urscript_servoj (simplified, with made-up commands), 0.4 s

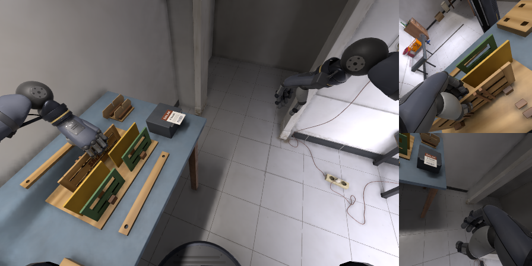R joints 81 66 -76 105 85 -65 6, 541 -279 215, -7 -5 -100, 83 55 -9, 28, tips 15 25 125, 21 68 125, 4 68 125, -12 69 122, -27 71 110. L joints 50 66 -54 91 107 -92 -95, 439 358 103, 3 8 -100, 44 90 9, 2, tips 15 -37 125, 21 -55 124, 4 -54 123, -12 -65 122, -28 -67 109. Torso joints 684. Base. Head 0 52. Camera 126 0 609, 62 0 -78, 0 -100 0
right: servoj([1.4097, 1.1432, -1.3235, 1.8295, 1.4813, -1.1273, 0.0967])
right: rq_move(182)
right: set_thumb([0.015, 0.025, 0.125])
right: set_index([0.021, 0.068, 0.125])
right: set_middle([0.004, 0.068, 0.125])
right: set_ring([-0.012, 0.069, 0.122])
right: set_little([-0.027, 0.071, 0.110])
left: servoj([0.8772, 1.1453, -0.9419, 1.5848, 1.8594, -1.6135, -1.6608])
left: rq_move(249)
left: set_thumb([0.015, -0.037, 0.125])
left: set_index([0.021, -0.055, 0.124])
left: set_middle([0.004, -0.054, 0.123])
left: set_ring([-0.012, -0.065, 0.122])
left: set_little([-0.028, -0.067, 0.109])
set_torso([0.684])
set_base([0.000, 0.000, 0.0000])
set_head([-0.0008, 0.9009])

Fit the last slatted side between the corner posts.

right: servoj([1.4099, 1.1442, -1.3233, 1.8311, 1.4811, -1.1272, 0.0974])
right: set_middle([0.005, 0.068, 0.125])
right: set_ring([-0.012, 0.070, 0.122])
left: servoj([0.9946, 1.1934, -0.8560, 1.6429, 1.9429, -1.7168, -1.4567])
left: rq_move(255)
left: set_thumb([0.014, -0.043, 0.123])
left: set_index([0.021, -0.052, 0.123])
left: set_middle([0.005, -0.051, 0.121])
left: set_ring([-0.012, -0.066, 0.122])
set_base([0.000, 0.000, 0.0001])
set_head([0.0010, 0.9006])
